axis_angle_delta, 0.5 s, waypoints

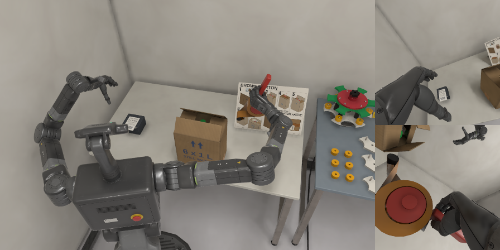R 411 -667 1256, 95 -30 2, 29 93 21, 16, tips 15 29 124, 20 61 125, 4 60 125, -12 58 120, -28 58 109. L 496 38 1297, 7 -29 -95, -96 24 -14, 96, tips 15 10 124, 21 -104 125, 4 -105 126, -12 -105 122, -28 -103 103. Base. Camera -660 -279 2228, 69 -2 -73, -10 -99 -7

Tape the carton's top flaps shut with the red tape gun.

right position: -4.3 -0.4 -5.6; rotation: 0.02 0.06 -1.00 3.8; gripper: 0.1; thumb: -0.2 3.0 -1.2; index: 0.0 -1.6 -0.7; middle: 0.0 -0.7 -0.2; ring: 0.1 -0.5 -0.2; little: 0.0 0.0 0.0
left position: 0.9 -18.8 -0.7; rotation: -0.85 0.25 -0.46 16.8; thumb: 0.0 0.0 0.0; index: 0.0 0.1 0.0; middle: 0.0 0.0 0.0; ring: 0.0 0.0 0.0; little: 0.0 0.0 0.0
base: 0.0 0.0 0.0
